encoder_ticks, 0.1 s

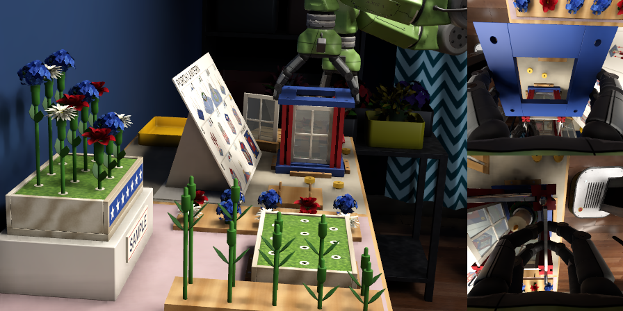R joints -25 6 49 56 124 143 -31, 515 2 154, 0 0 -100, -100 0 0, 0, tips 19 -6 145, 18 7 146, -18 7 145, -18 -6 145. L joints 6 8 80 18 131 133 -55, 577 251 224, 1 0 -100, 100 -1 1, 126, tips 18 83 140, 18 -83 140, -18 -83 140, -18 83 140. Torso joints 821. Base. Camera 620 1903 537, 8 -96 -26, -100 -9 3
1766,2120,2600,2683,3454,3675,1692,0,19,-6,145,18,7,146,-18,7,145,-18,-6,145,2119,2135,2960,2249,3541,3560,1418,126,18,83,140,18,-83,140,-18,-83,140,-18,83,140,821,0,0,2048

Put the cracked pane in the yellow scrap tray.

1766,2115,2650,2660,3416,3724,1654,0,18,31,115,18,-42,98,-18,-41,100,-18,42,100,2119,2134,2961,2249,3541,3560,1418,126,18,34,148,18,-11,144,-18,-14,145,-18,11,144,821,0,0,2048
